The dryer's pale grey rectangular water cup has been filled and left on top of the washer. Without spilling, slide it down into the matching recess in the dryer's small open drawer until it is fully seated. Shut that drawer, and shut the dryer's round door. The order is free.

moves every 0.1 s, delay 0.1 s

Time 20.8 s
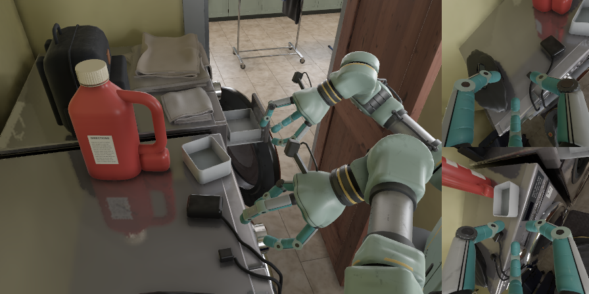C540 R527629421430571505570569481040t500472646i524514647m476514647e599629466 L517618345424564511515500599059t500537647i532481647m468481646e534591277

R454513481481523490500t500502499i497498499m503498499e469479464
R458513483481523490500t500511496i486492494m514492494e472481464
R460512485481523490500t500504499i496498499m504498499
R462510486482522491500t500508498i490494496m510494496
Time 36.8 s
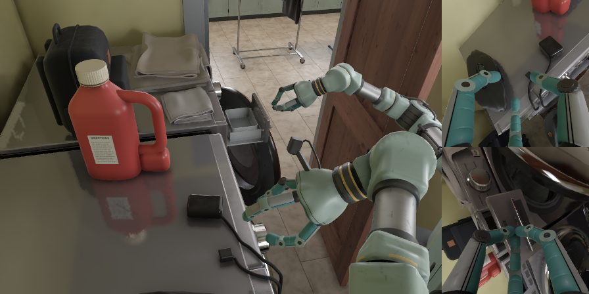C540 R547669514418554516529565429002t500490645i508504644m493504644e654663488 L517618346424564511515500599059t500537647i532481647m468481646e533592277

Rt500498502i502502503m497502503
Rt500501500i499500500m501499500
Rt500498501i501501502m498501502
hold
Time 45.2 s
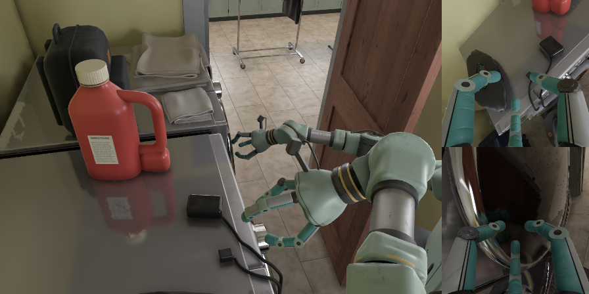C540 R518719520424556534557582494045t500467647i526515647m475514647e625685478 L517618346424564511515500599059t500537647i532481647m468481646e534591277

R540502511t500498500i503502500m496502500
R544501512t500493500i509505500m491505500
R543502511t500499500i504503500m496503500e560489512
R534502509t500490500i511506500m490506500e551488509
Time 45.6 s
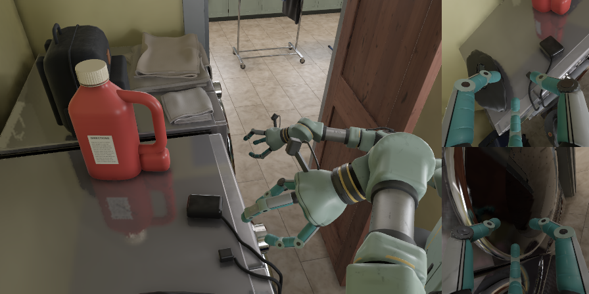C540 R534719523424555534557582494062t500460647i534519647m466519647e641685482 L518618346424564511515500599059t500537647i532481647m468481646e534591277

R524503507t500484500i515509500m485509500e541491506
R511503505t500478500i519511500m480511500
hold
hold
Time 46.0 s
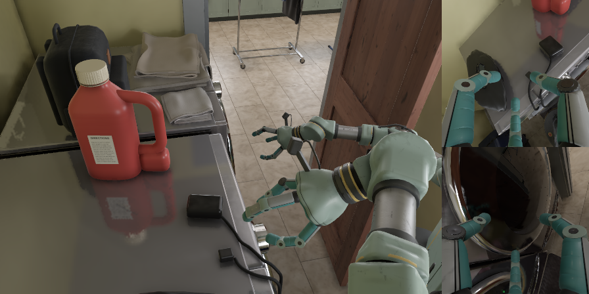C540 R541719525424556534557582494105t500439647i552530647m448530647e648683483 L518618346424564511515500599059t500537647i532481647m468481646e534591277

Ri503502499
R498501502
hold
hold
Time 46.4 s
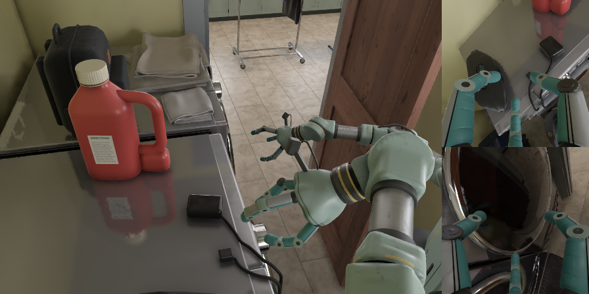C540 R541719525424556534557582494111t500437647i555532647m445531647e648683483 L517618346424564511515500599059t500537647i532481647m468481646e534591277

R498502502
hold
hold
hold
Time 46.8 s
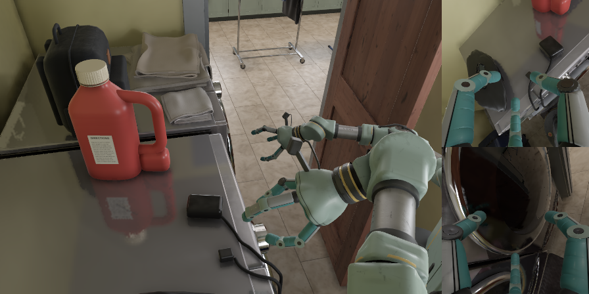C540 R541719525424556534557582494111t500437647i555532646m445531647e648683483 L518618346424564511515500599059t500537647i532481647m468481646e534591278

hold
hold
hold
hold
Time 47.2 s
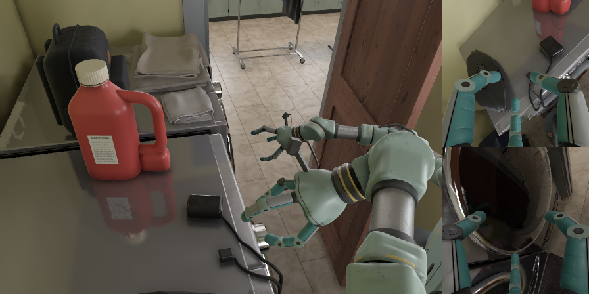C540 R541719525424556534557582494111t500437647i555532646m445531647e648683483 L517618346424564511515500599059t500537647i532481647m468481646e534591278

hold
hold
hold
hold
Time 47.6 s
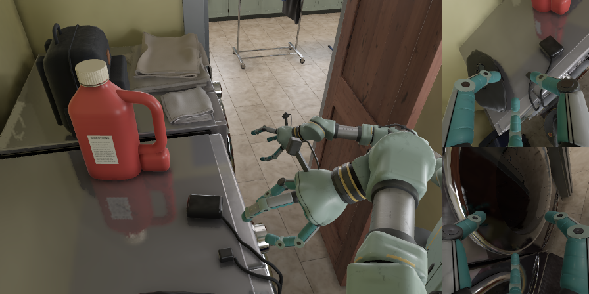C540 R541719525424556534557582494111t500437647i555532646m445531647e648683483 L518618346424564511515500599059t500537647i532481647m468481646e534591278

done
